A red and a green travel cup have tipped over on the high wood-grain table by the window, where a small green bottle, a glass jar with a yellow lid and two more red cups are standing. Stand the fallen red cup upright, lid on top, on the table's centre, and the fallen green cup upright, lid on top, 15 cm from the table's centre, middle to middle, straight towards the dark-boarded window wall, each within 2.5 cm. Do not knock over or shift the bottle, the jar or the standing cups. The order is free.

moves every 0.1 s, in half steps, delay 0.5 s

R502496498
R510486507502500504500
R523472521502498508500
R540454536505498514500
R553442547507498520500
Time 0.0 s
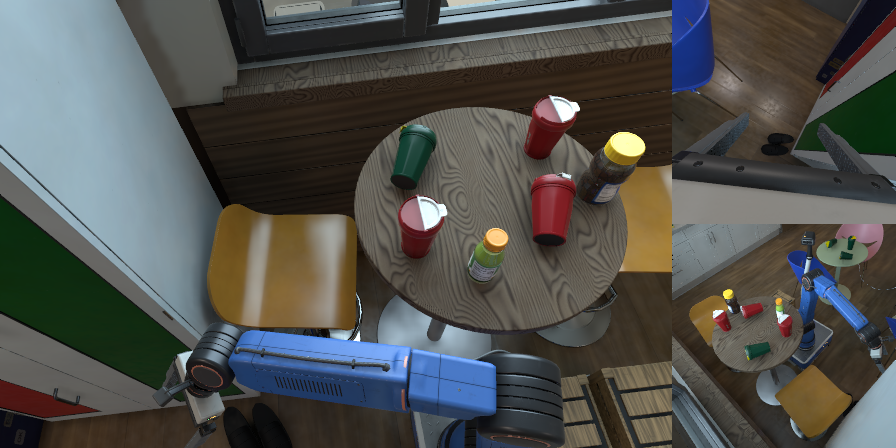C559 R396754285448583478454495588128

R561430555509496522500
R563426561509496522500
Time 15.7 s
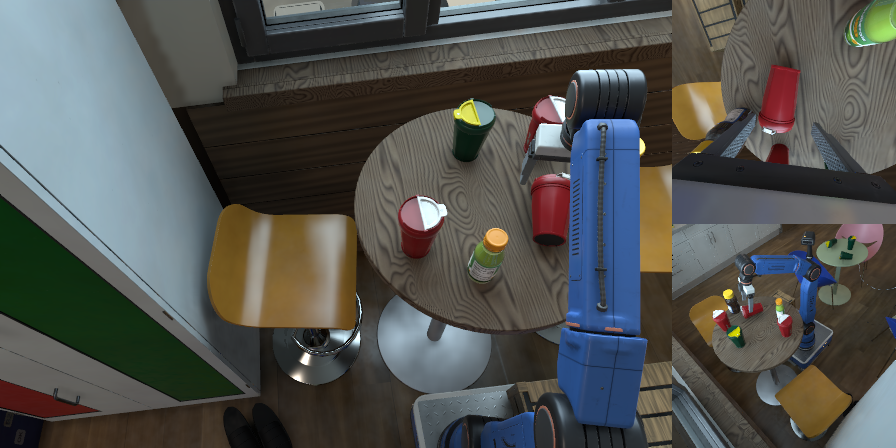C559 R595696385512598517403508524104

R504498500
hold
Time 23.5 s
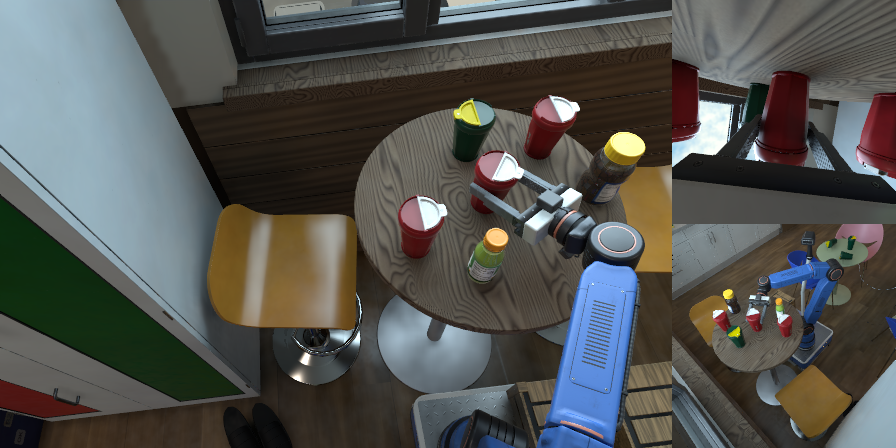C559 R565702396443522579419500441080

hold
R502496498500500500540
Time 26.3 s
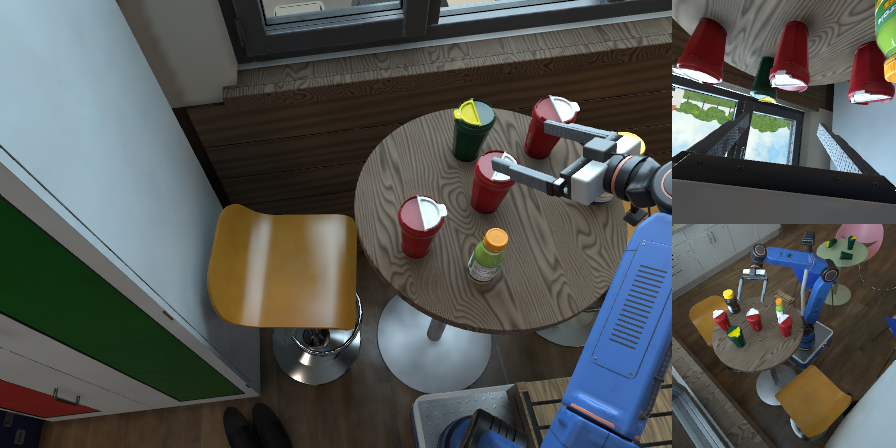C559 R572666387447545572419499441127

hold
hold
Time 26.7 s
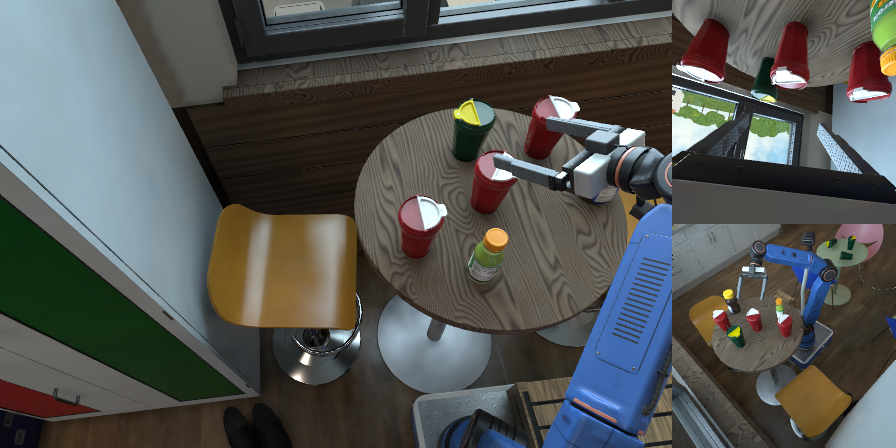C559 R572664387448547571419500441127

hold
hold
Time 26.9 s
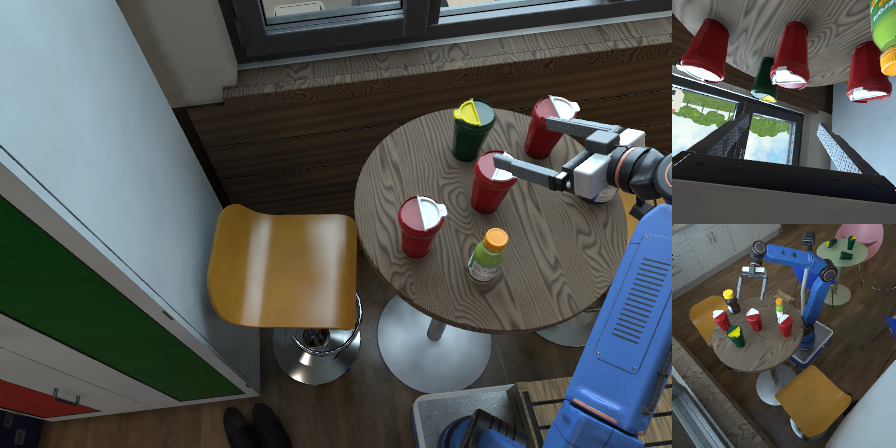C559 R572664387448547571419500441127

hold
hold
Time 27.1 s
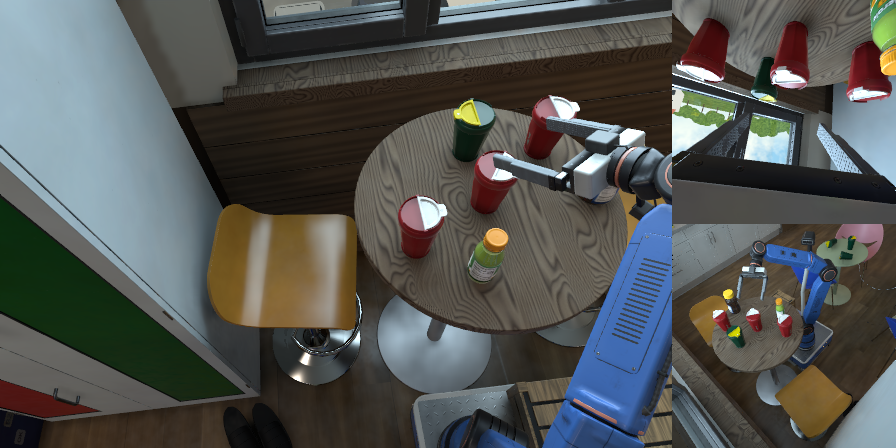C559 R572664387448547571419500441127

hold
hold
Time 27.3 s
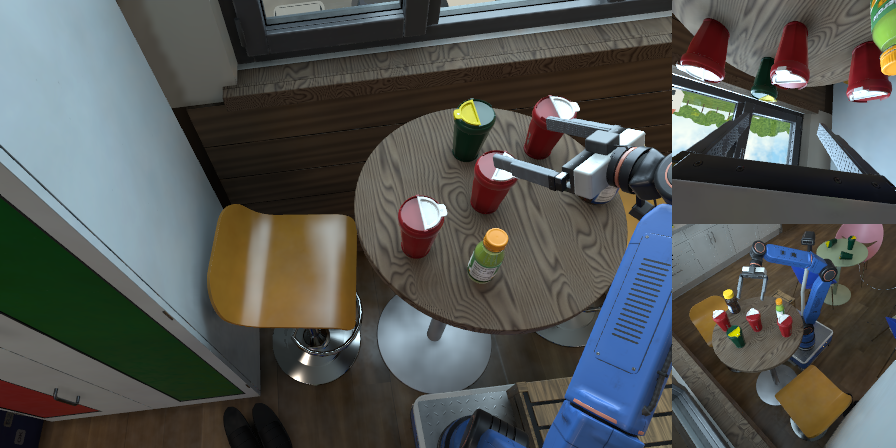C559 R572664387448547571419500441127

done
